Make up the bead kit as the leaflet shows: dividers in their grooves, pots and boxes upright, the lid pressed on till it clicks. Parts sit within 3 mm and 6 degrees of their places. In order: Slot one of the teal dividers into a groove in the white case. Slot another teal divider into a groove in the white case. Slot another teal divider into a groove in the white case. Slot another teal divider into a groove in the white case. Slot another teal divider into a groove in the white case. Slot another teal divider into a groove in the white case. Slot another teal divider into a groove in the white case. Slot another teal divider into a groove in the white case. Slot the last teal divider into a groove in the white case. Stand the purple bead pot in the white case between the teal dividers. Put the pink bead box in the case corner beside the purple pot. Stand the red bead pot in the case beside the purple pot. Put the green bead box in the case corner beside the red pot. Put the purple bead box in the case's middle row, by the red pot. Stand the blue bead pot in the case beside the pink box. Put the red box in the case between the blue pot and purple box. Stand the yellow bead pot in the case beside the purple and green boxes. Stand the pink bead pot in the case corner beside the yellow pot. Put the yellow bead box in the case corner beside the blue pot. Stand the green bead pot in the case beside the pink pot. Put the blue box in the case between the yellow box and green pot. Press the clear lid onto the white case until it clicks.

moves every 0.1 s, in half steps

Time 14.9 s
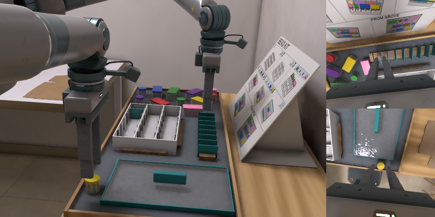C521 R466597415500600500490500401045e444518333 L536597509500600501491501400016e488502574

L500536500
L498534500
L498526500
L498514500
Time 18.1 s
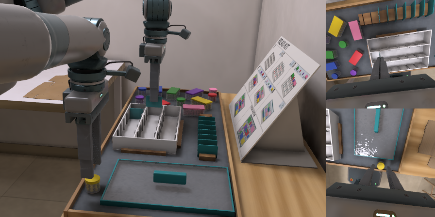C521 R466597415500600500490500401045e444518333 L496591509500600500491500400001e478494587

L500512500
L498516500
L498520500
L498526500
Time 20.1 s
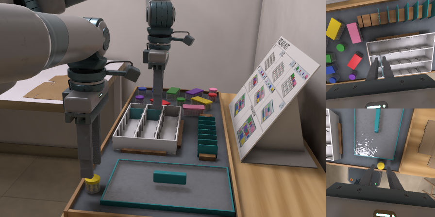C521 R466597415500600500490500401045e444518333 L500595508500600500491500400016e480496585

L629486473e533508443
L643494470e540520435
L639498471e540522431
L618502476e535526439
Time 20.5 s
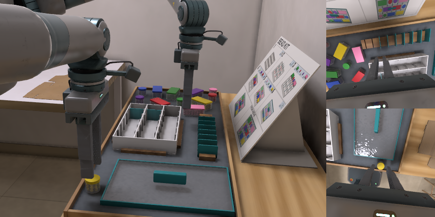C521 R466597415500600500490500401045e444518333 L523593503499600500491500400016e486498575

L584506483
L551508490
L524508496
L508504499
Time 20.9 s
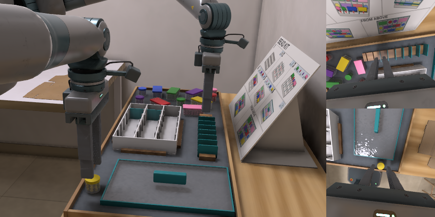C521 R466597415500600500490500401045e444518333 L535595501499600500491500400016e490501569

hold
hold
hold
L500510500
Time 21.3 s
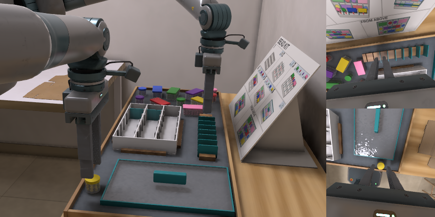C521 R466597415500600500490500401045e444518333 L535595501500600500491500400016e490501569

L500520500
L500532502
L498536502
L498532502
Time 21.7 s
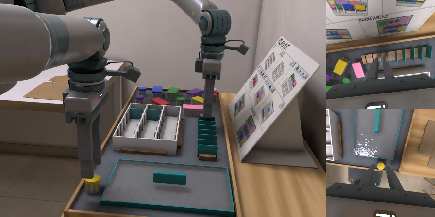C521 R466597415500600500490500401045e444518333 L535600501500600500491500400016e491504568

L498526500
hold
L498506500500500500484
hold
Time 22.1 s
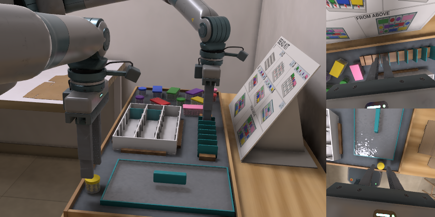C521 R466597415500600500490500401045e444518333 L535603501500600500491500400002e491506568

hold
hold
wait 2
L498496500
L498486500
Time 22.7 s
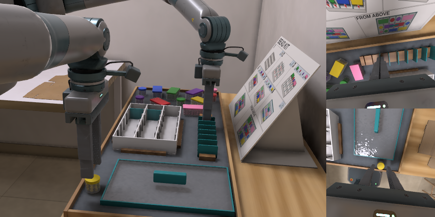C521 R466597415500600500490500401045e444518333 L535603501500600500491500400001e491506568

L498474500
L498452500
L494438499e490466503
L478436500
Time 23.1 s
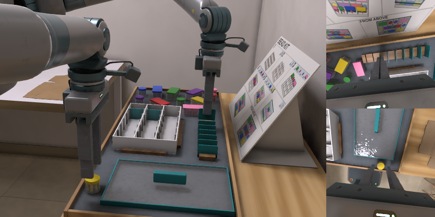C521 R466597415500600500490500401045e444518333 L535595501500600500491500400001e490503569

L456444500
L420462501500500500500
L390474501
L364486499e473466536
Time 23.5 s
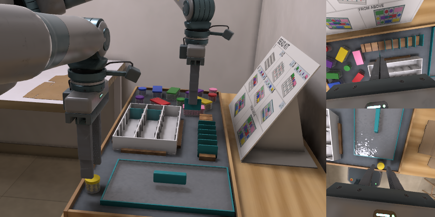C521 R466597415500600500490500401045e444518333 L521589501501600500491500400001e486496573

L352494498
L346498497
L348500499e483480517
L362502498e489482507
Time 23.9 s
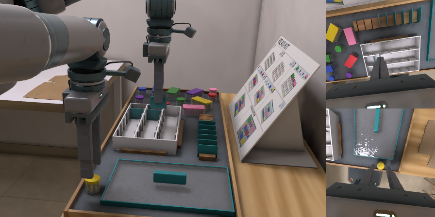C521 R466597415500600500490500401045e444518333 L496589500501600500491500400001e482491578

L382506500e494486500
L416510499
L448514500
L474512500
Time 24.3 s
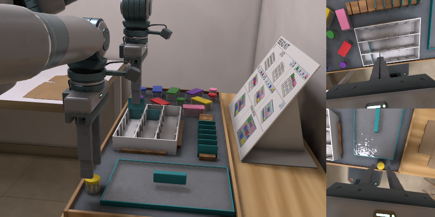C521 R466597415500600500490500401045e444518333 L483590500501600500491500400001e481489578

hold
hold
hold
L498502500
L498506502
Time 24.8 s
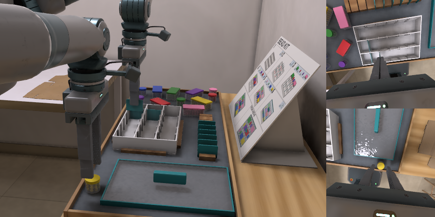C521 R466597415500600500490500401045e444518333 L482591500500600500491500400001e482490578

L498510502
L498516502
L498522500
L498526500
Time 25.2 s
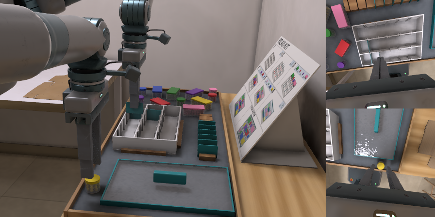C521 R466597415500600500490500401045e444518333 L481594500500600500491500400001e483492578

L498530500
L498532500
L498530500
L500526500
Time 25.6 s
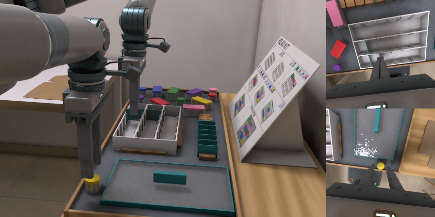C521 R466597415500600500490500401045e444518333 L481599500500600500491500400001e485496577

L500518500e507508493
L498512500500500500515
hold
hold
